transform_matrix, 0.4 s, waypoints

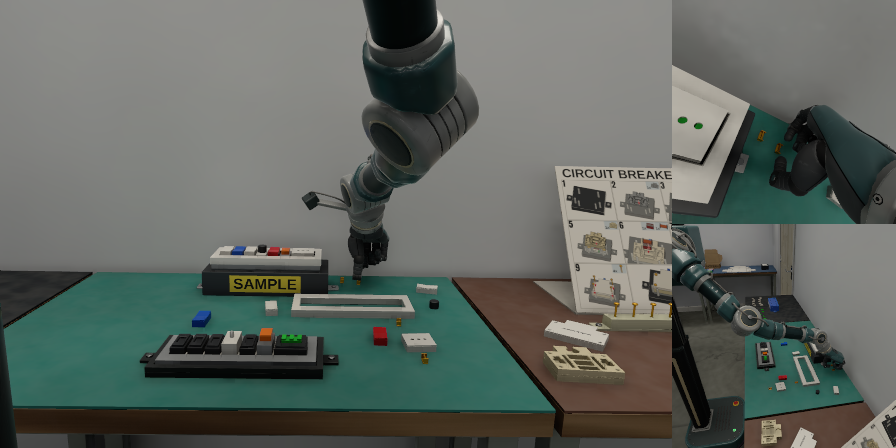R 696 -239 15, 0 0 -100, 99 -17 0, 14, tips 17 26 106, 18 67 108, 6 44 74, -10 40 66, -21 39 59. Base. Camera -224 -176 309, 98 -1 -19, -1 -100 2
matrix: 0.171 0.985 -0.001 0.696 0.985 -0.171 0.003 -0.239 0.002 -0.002 -1.000 0.015; gripper: 0.014; thumb: 0.017 0.026 0.106; index: 0.018 0.067 0.108; middle: 0.006 0.044 0.074; ring: -0.010 0.040 0.066; little: -0.021 0.039 0.059
base: 0.000 0.000 0.000

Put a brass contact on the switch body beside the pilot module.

matrix: 0.138 0.990 0.005 0.703 0.990 -0.138 0.001 -0.241 0.002 0.004 -1.000 -0.002; gripper: 0.015; thumb: 0.018 0.026 0.106; index: 0.017 0.068 0.108
